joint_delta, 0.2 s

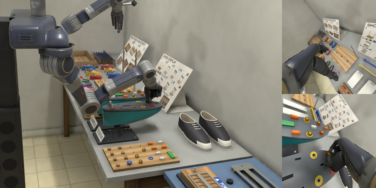R joints -41 44 39 82 1 -89 -46, 553 14 153, 3 4 -100, 64 76 5, 4, tips 16 33 106, 18 60 108, 7 43 65, -10 40 59, -21 40 53. L joints 56 100 -57 54 44 -104 53, 539 559 429, -1 0 -100, -34 -94 1, 96, tips 15 12 123, 21 -106 124, 4 -106 125, -13 -107 122, -28 -104 102. Torso joints 644. Base. Camera -43 -1451 753, 33 88 -33, 94 -33 6

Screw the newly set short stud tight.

R405462501560320592798496t503518490i504483489m500500499r500501498l500500499 L499501500499500500500500 B500500500
